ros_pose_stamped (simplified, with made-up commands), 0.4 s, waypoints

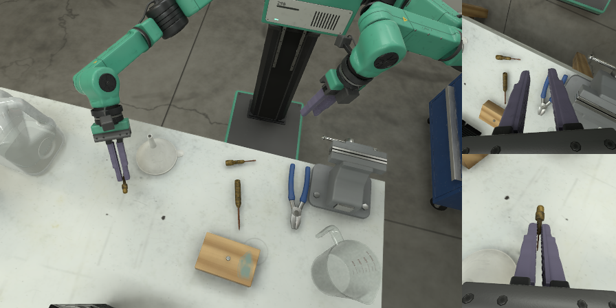R 645 -386 83, 66 28 -69, 41 -91 2, 6. L 430 38 200, 4 -27 -96, -41 87 -27, 26. Camera 886 -117 836, -43 -2 -90, -19 98 7
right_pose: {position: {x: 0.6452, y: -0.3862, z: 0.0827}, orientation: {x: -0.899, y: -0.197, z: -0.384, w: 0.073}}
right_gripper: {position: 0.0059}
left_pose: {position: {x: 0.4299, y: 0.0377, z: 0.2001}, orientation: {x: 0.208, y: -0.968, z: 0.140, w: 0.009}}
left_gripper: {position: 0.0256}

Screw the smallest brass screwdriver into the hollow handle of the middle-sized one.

right_pose: {position: {x: 0.6303, y: -0.3076, z: 0.1627}, orientation: {x: -0.839, y: -0.350, z: -0.398, w: 0.124}}
right_gripper: {position: 0.0000}
left_pose: {position: {x: 0.4869, y: 0.0587, z: 0.2001}, orientation: {x: 0.439, y: -0.841, z: 0.301, w: 0.097}}
